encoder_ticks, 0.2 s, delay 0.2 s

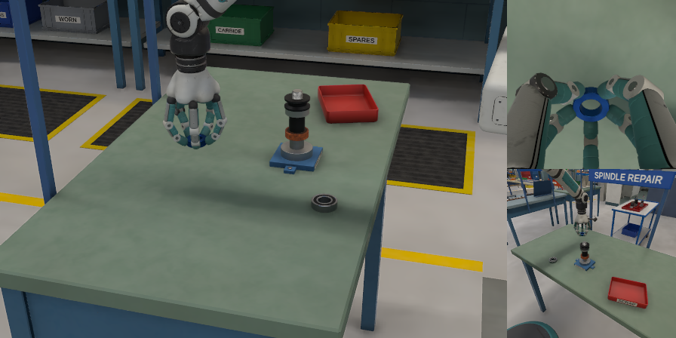R joints -4 63 66 0 50 -148, 728 42 106, -1 -1 -100, -88 48 0, 35, tips 0 -26 146, 24 -8 145, 15 21 145, -16 20 146, -25 -9 145. Torso joints 859. Base. Camera 91 1225 724, 35 -81 -46, -92 -39 -2
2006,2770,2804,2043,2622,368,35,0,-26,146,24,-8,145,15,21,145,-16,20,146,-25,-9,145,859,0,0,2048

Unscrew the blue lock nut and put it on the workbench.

1995,2897,2698,2045,2596,378,21,0,-11,138,6,-2,136,3,5,136,-3,4,135,-6,-5,135,860,0,0,2048
